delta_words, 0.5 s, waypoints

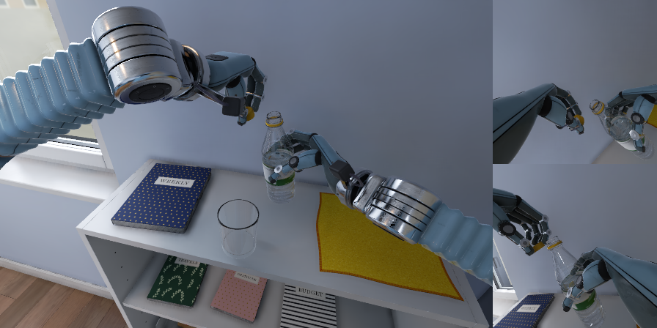R 63 291 441, -82 53 21, 12 -20 97, 60, tips 16 49 129, 25 124 127, 6 126 127, -11 125 122, -27 122 106. L -1 182 448, 11 95 29, -42 31 -85, 23, tips 17 -71 128, 25 -109 128, 7 -112 128, -11 -105 123, -28 -108 106. Camera 444, 0 56 83, 100 0 0

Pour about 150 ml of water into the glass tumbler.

R right 2 up 4 away 2 ccw 5 tipright 1 close 15t500515500i499486499m500491499r500496500l500500500 L right 0 close 15t500488496i499508499m500508498r500500500l500499500
